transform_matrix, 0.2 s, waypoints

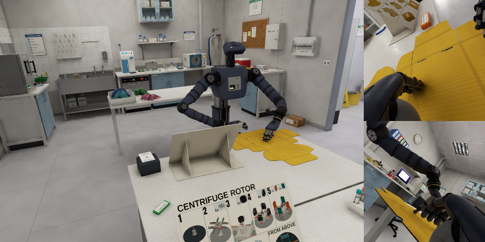R 359 -60 22, 50 59 -64, 41 49 77, 52, tips 15 14 125, 21 80 125, 4 81 125, -12 81 122, -28 82 109. L 542 34 17, -4 -3 -100, -33 95 -1, 96, tips 15 12 123, 21 -104 125, 5 -104 125, -13 -107 122, -28 -104 102. Base. Camera 1778 -1068 726, -89 31 -34, 34 94 -5
right matrix: -0.767 0.406 0.497 0.359 0.642 0.492 0.589 -0.060 -0.005 0.770 -0.638 0.022; gripper: 0.052; thumb: 0.015 0.014 0.125; index: 0.021 0.080 0.125; middle: 0.004 0.081 0.125; ring: -0.012 0.081 0.122; little: -0.028 0.082 0.109
left matrix: -0.945 -0.325 -0.044 0.542 -0.325 0.945 -0.026 0.034 0.050 -0.010 -0.999 0.017; gripper: 0.096; thumb: 0.015 0.012 0.123; index: 0.021 -0.104 0.125; middle: 0.005 -0.104 0.125; ring: -0.013 -0.107 0.122; little: -0.028 -0.104 0.102
base: 0.000 0.000 0.000

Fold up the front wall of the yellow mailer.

right matrix: -0.769 0.414 0.487 0.373 0.640 0.500 0.584 -0.050 -0.002 0.761 -0.649 0.007; gripper: 0.051; index: 0.021 0.079 0.125; ring: -0.013 0.082 0.122
left matrix: -0.944 -0.328 -0.047 0.541 -0.327 0.945 -0.018 0.035 0.050 -0.002 -0.999 0.003; thumb: 0.015 0.012 0.124; index: 0.021 -0.106 0.125; middle: 0.004 -0.106 0.126; ring: -0.013 -0.106 0.122
